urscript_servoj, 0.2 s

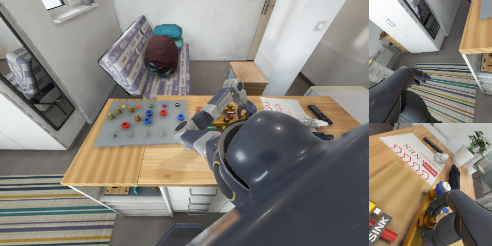R joints 25 54 63 73 -76 -77 51, 245 -677 988, -1 0 -100, -72 -70 0, 24, tips 17 28 124, 24 67 125, 6 66 125, -10 43 56, -22 42 51. L joints 89 54 -77 120 50 -81 18, 422 329 1065, 0 0 -100, -100 0 0, 96, tips 15 12 123, 21 -106 124, 4 -106 125, -13 -107 122, -28 -104 102. Torso joints 690. Base. Head -45 48. Camera 90 -57 1550, 47 -47 -74, -71 -71 0
servoj([0.4295, 0.9484, 1.1071, 1.2806, -1.3320, -1.3358, 0.8949]) # right
rq_move(191) # right
set_thumb([0.017, 0.028, 0.124]) # right
set_index([0.024, 0.067, 0.125]) # right
set_middle([0.006, 0.066, 0.125]) # right
set_ring([-0.010, 0.043, 0.056]) # right
set_little([-0.022, 0.042, 0.051]) # right
servoj([1.5589, 0.9388, -1.3490, 2.0923, 0.8724, -1.4211, 0.3079]) # left
rq_move(0) # left
set_thumb([0.015, 0.012, 0.123]) # left
set_index([0.021, -0.106, 0.124]) # left
set_middle([0.004, -0.106, 0.125]) # left
set_ring([-0.013, -0.107, 0.122]) # left
set_little([-0.028, -0.104, 0.102]) # left
set_torso([0.690])
set_base([0.000, 0.000, 0.0000])
set_head([-0.7839, 0.8369])

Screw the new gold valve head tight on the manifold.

servoj([0.3920, 0.8741, 1.1435, 1.4515, -1.0570, -1.2220, 0.4200]) # right
rq_move(183) # right
set_thumb([0.016, 0.026, 0.124]) # right
set_index([0.024, 0.069, 0.125]) # right
set_middle([0.006, 0.069, 0.125]) # right
set_little([-0.021, 0.041, 0.052]) # right
set_base([0.000, 0.000, 0.0001])
